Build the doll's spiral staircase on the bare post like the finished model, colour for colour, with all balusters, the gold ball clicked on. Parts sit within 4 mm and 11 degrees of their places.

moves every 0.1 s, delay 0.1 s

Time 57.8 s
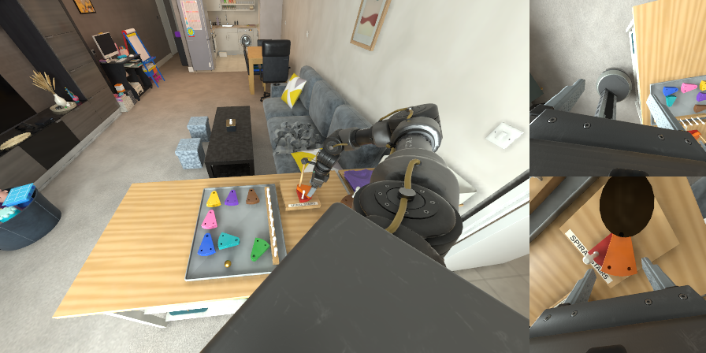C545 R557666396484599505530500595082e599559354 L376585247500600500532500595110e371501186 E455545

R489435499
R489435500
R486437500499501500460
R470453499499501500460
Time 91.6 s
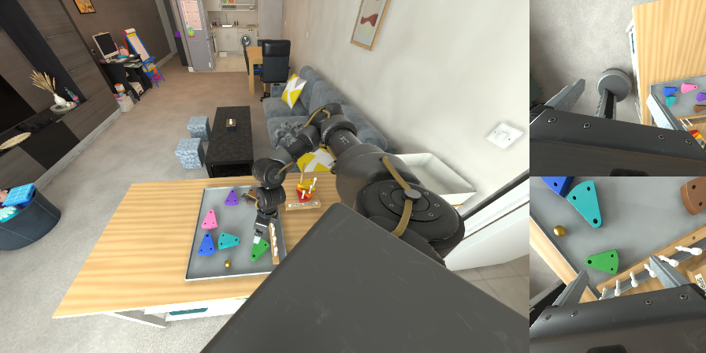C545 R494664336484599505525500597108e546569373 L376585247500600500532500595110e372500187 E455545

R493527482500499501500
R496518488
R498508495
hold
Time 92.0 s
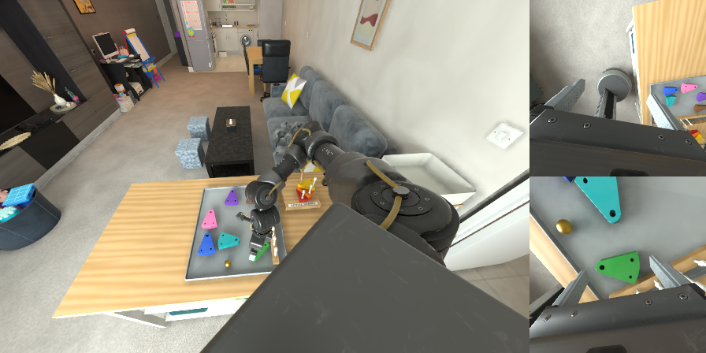C545 R491676327483598504524500597108e537581370 L376584247500600500532500595110e372500186 E455545

hold
hold
hold
R501510500
R501519500
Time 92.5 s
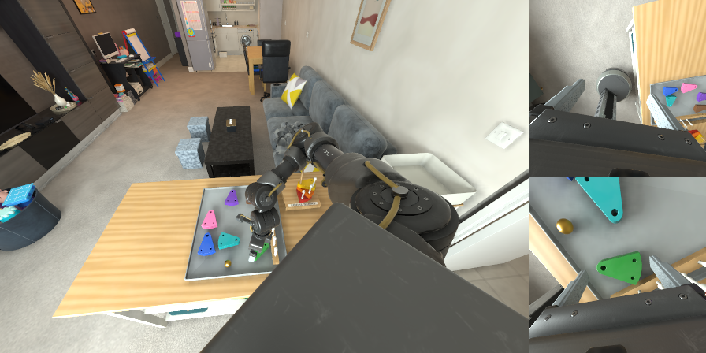C545 R490676327483598504524500597108e537582370 L376585247500600500532500595110e372500187 E455545

R500521500e501511496
R500516500
R500513500
R501512499
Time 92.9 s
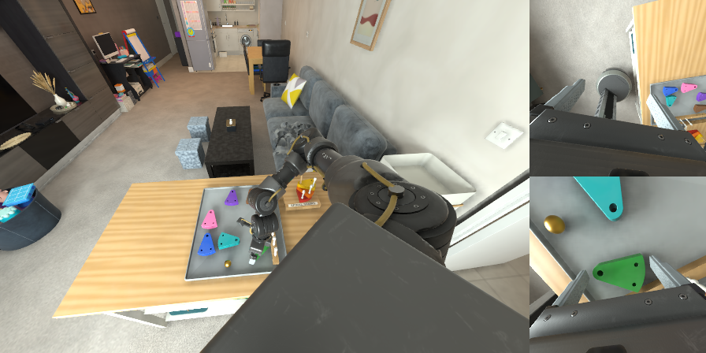C545 R490684327483598504524500597108e538586368 L376585247500600500532500595110e372500186 E455545

R500507500
hold
hold
R500499500500500500467
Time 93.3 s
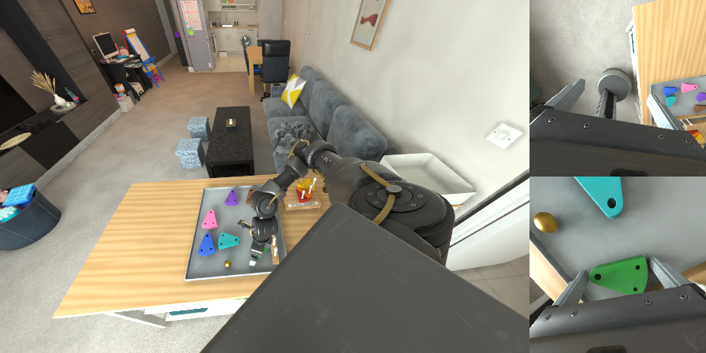C545 R491687327483598504524500597108e538588367 L376585247500600500532500595110e372500187 E455545

hold
R500500500
hold
hold
hold
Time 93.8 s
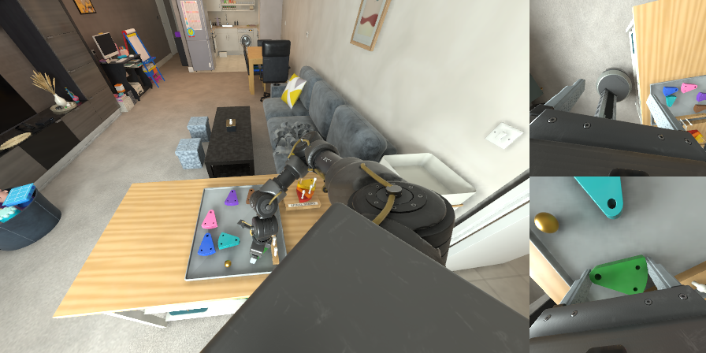C545 R491687327483598504524500597091e538588367 L376585247500600500532500595110e372500187 E455545

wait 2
R491498501
R483497503
R479499504
R483502503
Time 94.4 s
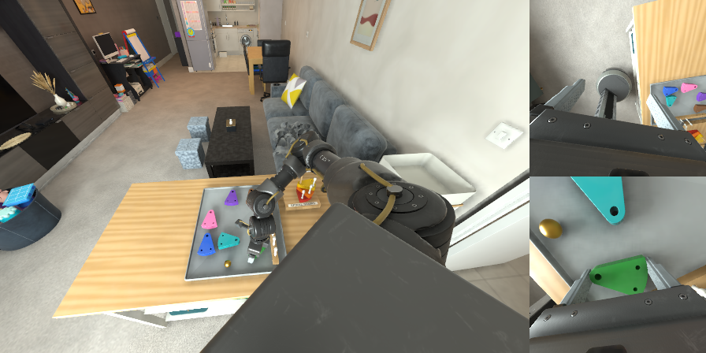C545 R487686327483598504524500597091e535588367 L376585247500600500532500595110e371500187 E455545

R489502501
R497500501500500500515
R500500501
hold
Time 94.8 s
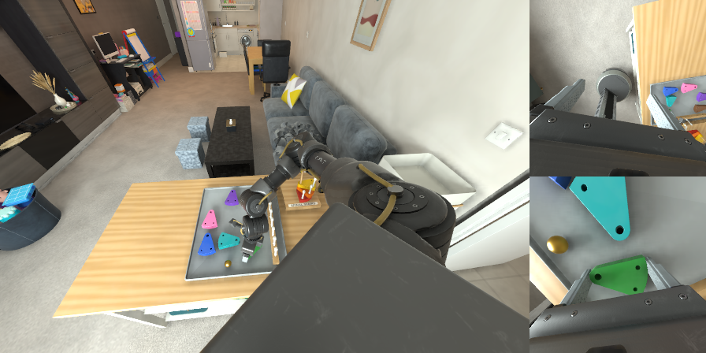C545 R483687328483599504524500597091e532588367 L376585247500600500532500595110e372500187 E455545

hold
hold
hold
hold
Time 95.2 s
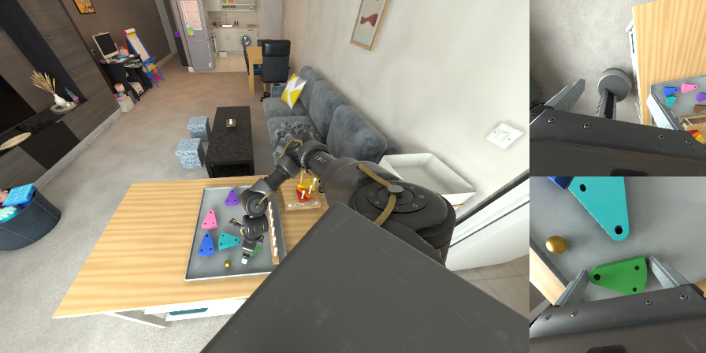C545 R483687328483599504524500597106e532588367 L376585247500600500532500595110e372500186 E455545

hold
R501487500
R500475500500497500487
R501475501500486500500
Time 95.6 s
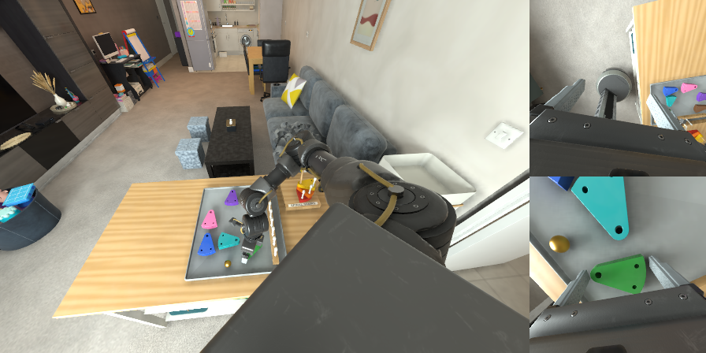C545 R483684328483598504524500597106e532587367 L376585247500600500532500595110e372500186 E455545

R503484502500474499478e507483507
R504491503500467499500e508485506
R504494503500465500500e509488504
R505496504500464500500e509490503
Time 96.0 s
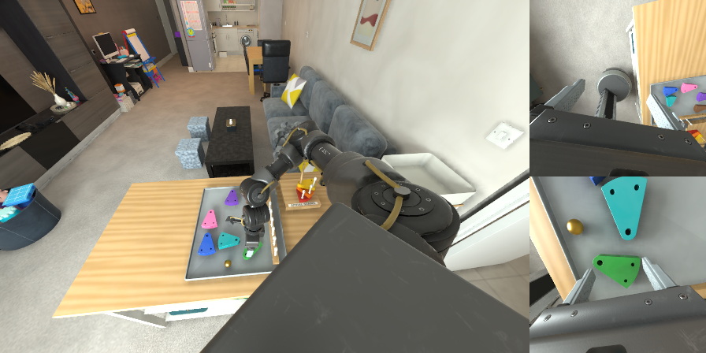C545 R484677329483599498487500599084e534580370 L376584247500600500532500595110e372500187 E455545

R504497503500464500500
R504498503500464500500
R505499503500464500500
R505500504500465500500
